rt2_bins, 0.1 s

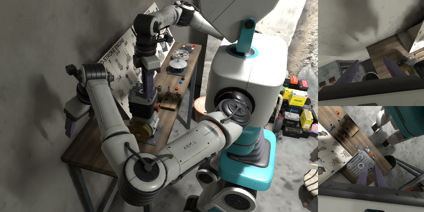R 361 100 256, 0 0 -100, -72 70 0, 21. L 508 318 230, 42 -7 -91, -18 -98 0, 93. Base. Camera 34 773 824, 29 -70 -65, -92 -39 0

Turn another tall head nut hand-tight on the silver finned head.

0 128 128 128 128 128 128 255 128 128 128 128 128 128 70 128 128 128
